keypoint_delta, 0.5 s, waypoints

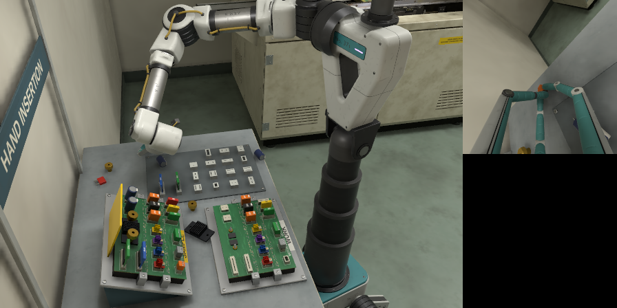R -293 864 1178, -37 58 73, 26 82 -52, 15, tips 0 15 189, 11 6 200, -12 8 201. Base. Camera 892, 0 61 79, 100 1 0

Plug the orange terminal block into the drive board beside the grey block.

R518452475512526485508500501t500501500i489500497m511499497 B500500500
